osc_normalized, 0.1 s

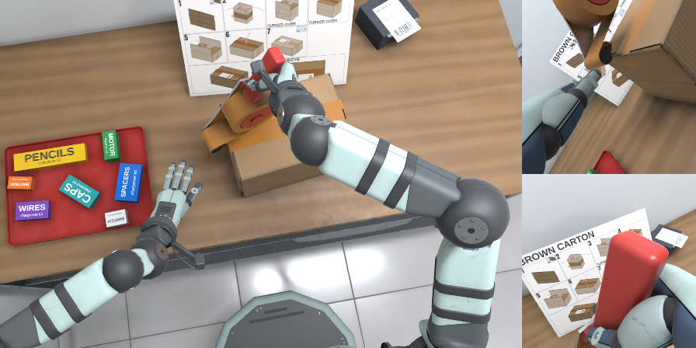R 624 -6 404, 42 65 -63, 59 -73 -35, 14, tips 9 25 103, 18 48 104, 4 54 105, -11 50 102. L 453 180 211, 16 -5 -99, -93 32 -16, 25, tips 47 -87 63, 22 -120 81, 4 -129 86, -15 -121 82. Base. Camera 231 59 1222, 25 -5 -97, -18 -98 1

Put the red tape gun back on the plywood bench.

[-0.003, -0.004, 0.000, 0.000, 0.000, 0.000, 0.99, 0.000, 0.000, 0.000, 0.000, 0.000, 0.000, 0.000, 0.000, 0.000, 0.000, 0.000, 0.000, 0.000, 0.000, 0.000, 0.000, 0.000, 0.000, 0.39, 0.000, 0.000, 0.000, 0.000, 0.000, 0.000, 0.000, 0.000, 0.000, 0.000, 0.000, 0.000, 0.000, 0.000, 0.000]
